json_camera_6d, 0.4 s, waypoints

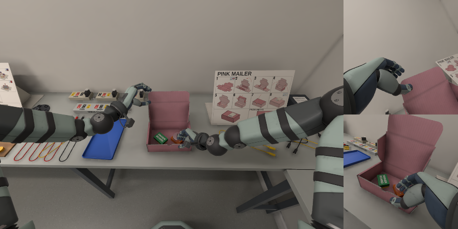R 36 123 626, -57 57 60, -2 -74 68, 29, tips 13 19 105, 18 60 105, 3 60 105, -10 60 102. L -94 -75 566, 69 -4 72, 0 100 5, 36, tips 13 -15 105, 17 -63 105, 3 -64 105, -10 -65 102. Base. Head 0 47. Camera 1446, 0 -68 -73
{"right": {"position": [0.036, 0.123, 0.626], "rotation": [-0.823, -0.368, -0.432, -0.024, -0.737, 0.675], "gripper": 0.029, "thumb": [0.013, 0.019, 0.105], "index": [0.018, 0.060, 0.105], "middle": [0.003, 0.060, 0.105], "ring": [-0.010, 0.060, 0.102]}, "left": {"position": [-0.094, -0.075, 0.566], "rotation": [0.720, 0.036, -0.693, 0.000, 0.999, 0.052], "gripper": 0.036, "thumb": [0.013, -0.015, 0.105], "index": [0.017, -0.063, 0.105], "middle": [0.003, -0.064, 0.105], "ring": [-0.010, -0.065, 0.102]}, "base": [0.000, 0.000, 0.000], "head": [-0.001, 0.822]}

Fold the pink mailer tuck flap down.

{"right": {"position": [0.038, 0.123, 0.626], "rotation": [-0.823, -0.366, -0.434, -0.027, -0.738, 0.674], "gripper": 0.028, "thumb": [0.013, 0.019, 0.104], "index": [0.018, 0.059, 0.105], "middle": [0.003, 0.059, 0.105], "ring": [-0.010, 0.061, 0.102]}, "left": {"position": [-0.052, -0.107, 0.582], "rotation": [0.780, -0.001, -0.626, 0.016, 1.000, 0.019], "gripper": 0.036, "thumb": [0.013, -0.015, 0.105], "index": [0.017, -0.063, 0.105], "middle": [0.003, -0.064, 0.105], "ring": [-0.010, -0.064, 0.102]}, "base": [0.001, 0.000, 0.000], "head": [-0.001, 0.821]}
